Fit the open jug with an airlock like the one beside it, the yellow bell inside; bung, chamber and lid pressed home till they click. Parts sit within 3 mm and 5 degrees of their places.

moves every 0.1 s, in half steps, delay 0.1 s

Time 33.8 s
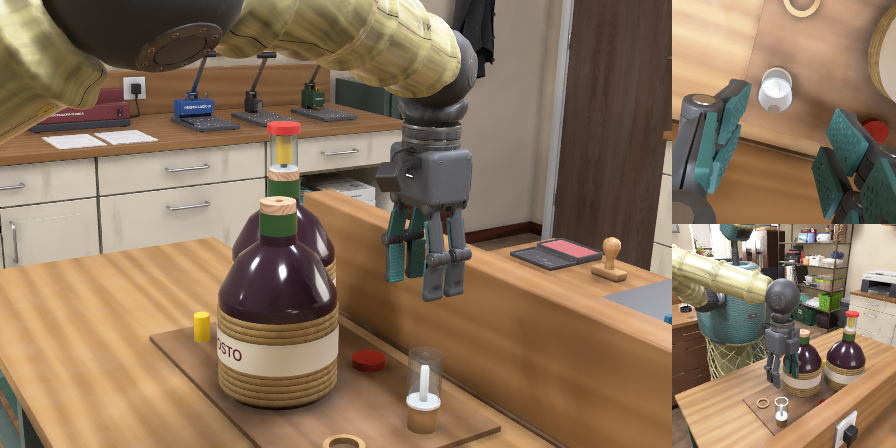C516 R526588475500600500447500585057e472503371

R502558498
R498528500
hold
hold
hold
hold
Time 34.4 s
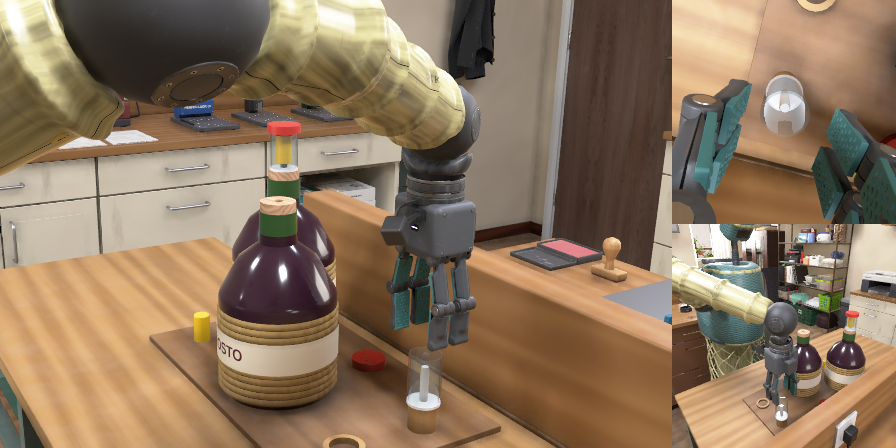C516 R526597474500600500447500585057e474506372

hold
hold
hold
R498498502
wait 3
R498518500
R498534498
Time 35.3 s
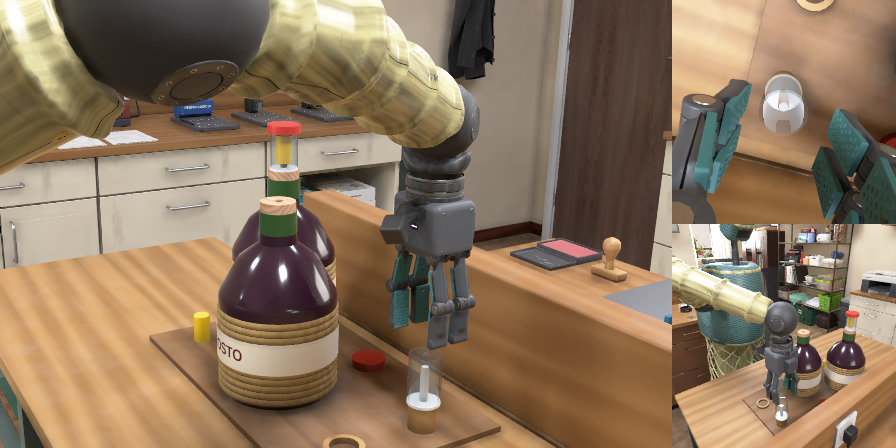C516 R526598475500600500447500585057e474506372

R498544500
R500542500e510520503
R498538500e510522501
R500532500
R500518500
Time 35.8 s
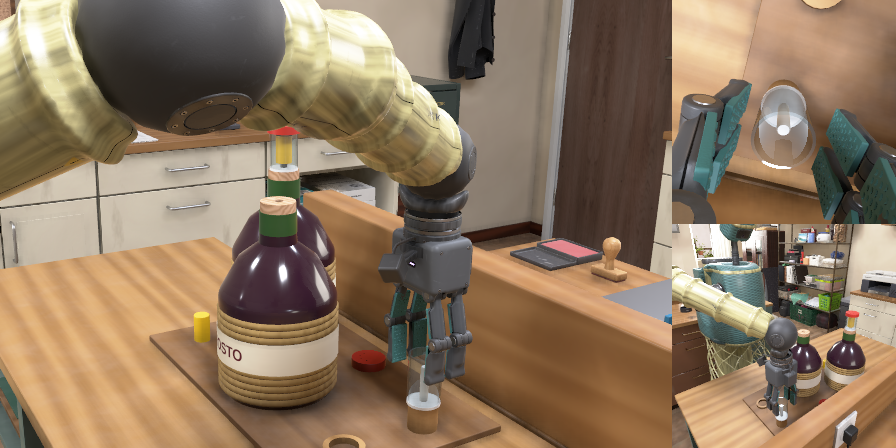C516 R526609474500600500447500585057e476511373

R498506500
hold
hold
R500500500500500500460
R500500502500500500460
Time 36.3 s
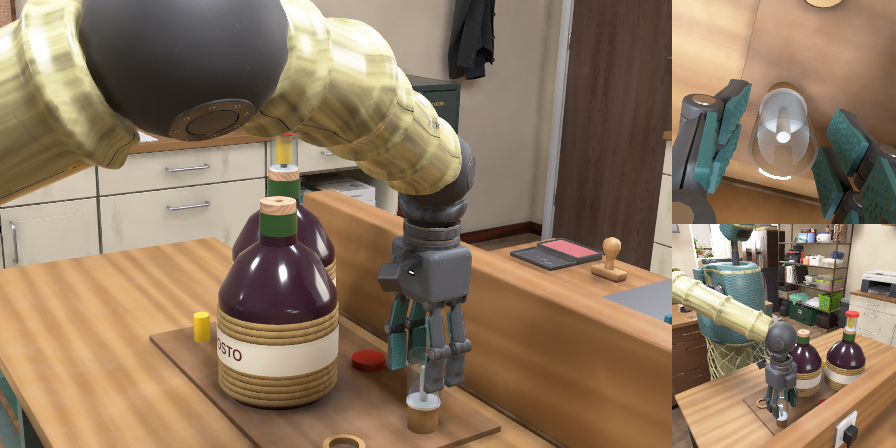C516 R526609474500600500447500585057e476511373

R500500502500500500460
R498500500500500500463
hold
hold
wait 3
R500476500
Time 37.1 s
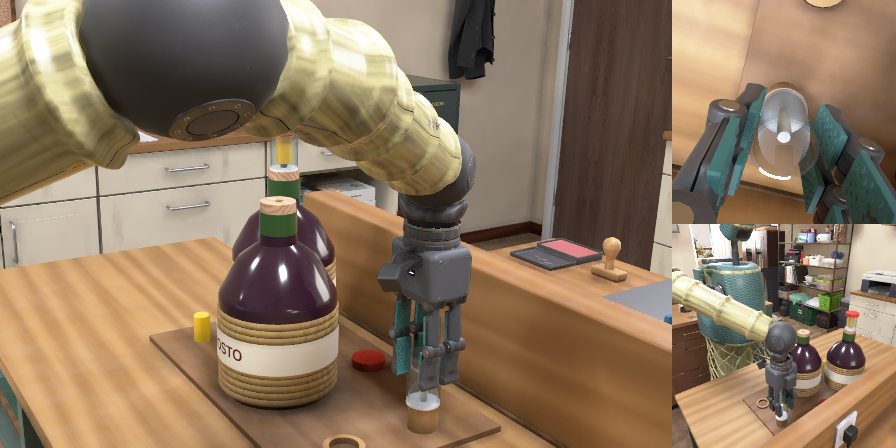C516 R526610474500600500447500585036e476511373

R500448502
R496416502e485470490
R492394503e480464488
R489384507e475458493
R481382512e474454499
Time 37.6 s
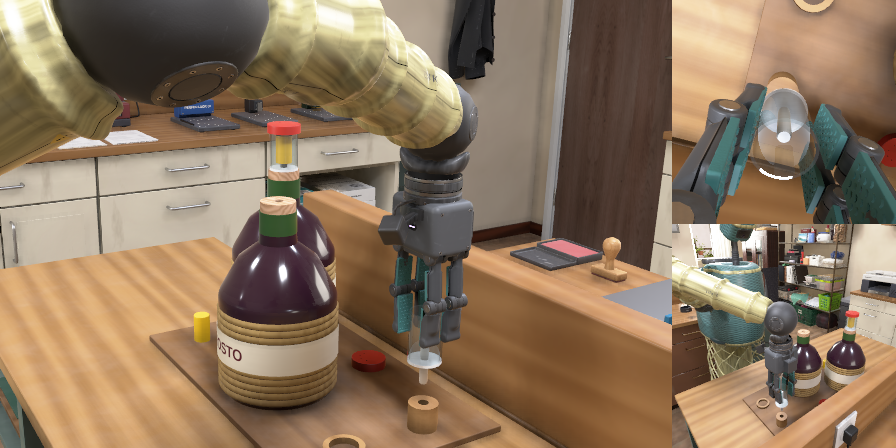C516 R525590475500600501447500585036e472502371

R468384518e472452504
R457388524e471452508
R444400531e472456514
R433412541e472456520
R421422548e471456524
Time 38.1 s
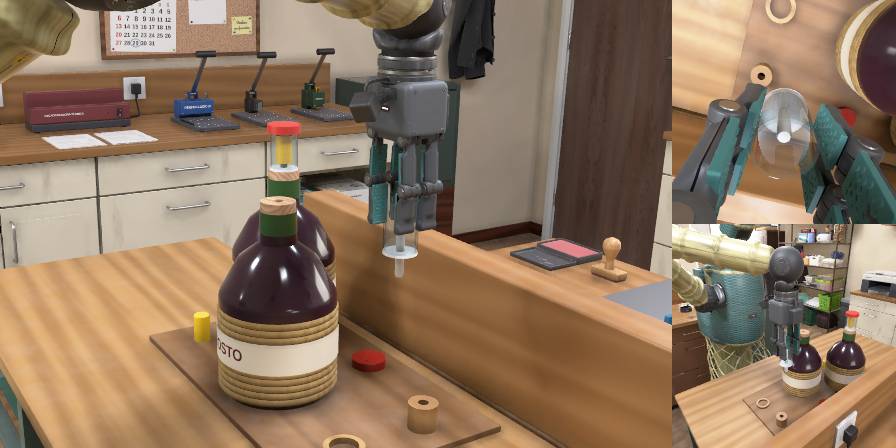C516 R516563480500600500447500585036e465492372

R414430549e469456526
R410434550e469458528
R412438552e470460530
R418452549e472466532
R427472542e477474529
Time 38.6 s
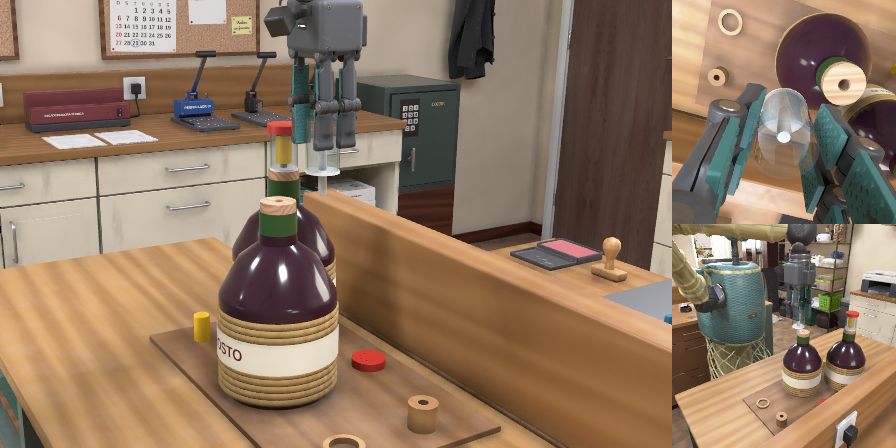C516 R493543493501600500447500585036e457480379

R453500528e490488519
R477522513e501500510
R494522503
R500508500
hold
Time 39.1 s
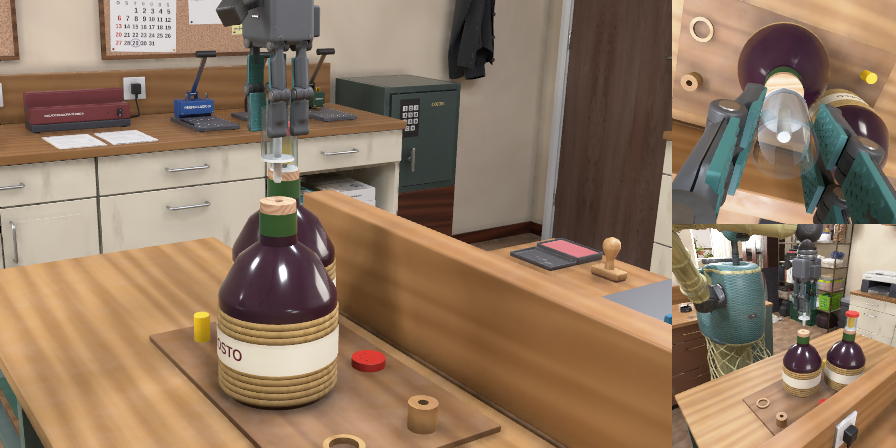C516 R482543500500600500447500585036e454477384

hold
R500510500
R498522496
R498524496
R498520500
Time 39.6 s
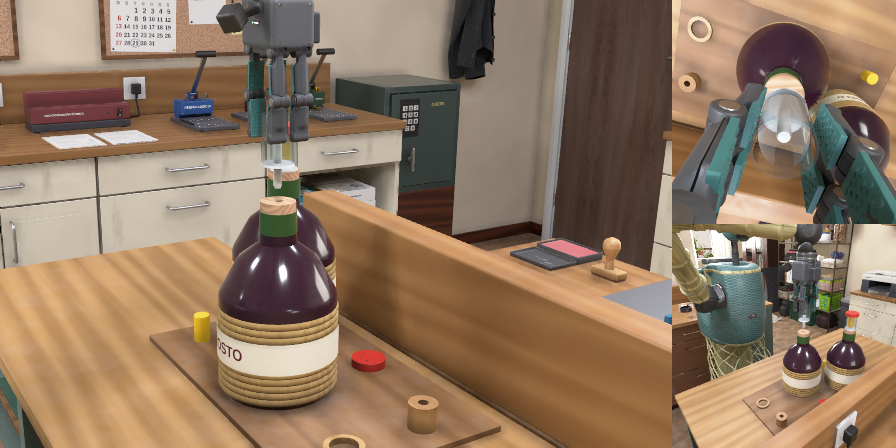C516 R482545499500600500447500585036e454477383

R500520502
R500520500
R500520500e510512499
R498524500
R500526500
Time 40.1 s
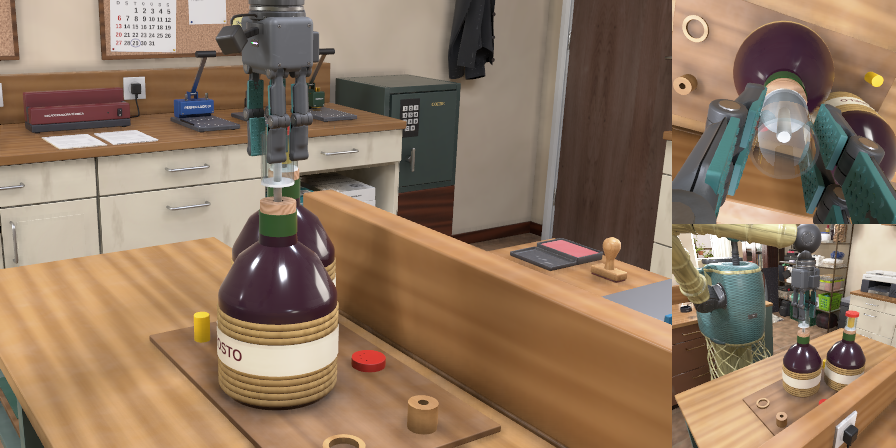C516 R482552499501600501447500585036e456479383

R500524500
R498522500
R498526500
R498534500
R500542500
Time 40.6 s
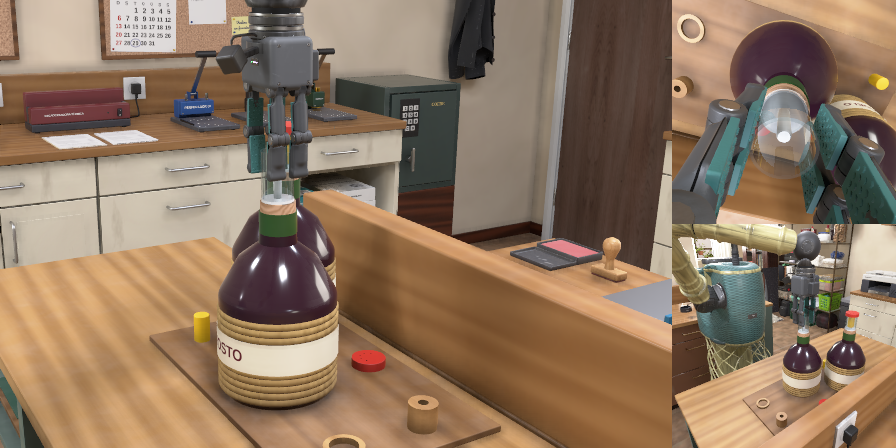C516 R482556500501600501447500585036e457479384

R498542498
hold
hold
R498520498e510512501
R498500498
